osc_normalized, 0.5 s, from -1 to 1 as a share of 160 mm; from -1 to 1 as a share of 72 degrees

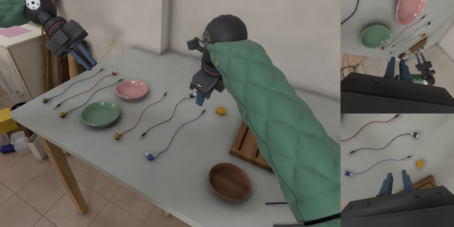R 896 25 130, 20 22 -96, 98 4 21, 25. L 728 344 167, 21 -76 -62, 74 -29 61, 13. Camera 468 -225 484, 57 50 -66, 69 -72 6

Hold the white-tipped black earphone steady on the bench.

[0.419, 0.382, -0.270, -0.099, 0.035, 0.109, 0.54, 0.457, -0.352, -0.261, 0.005, -0.153, -0.223, 0.76]
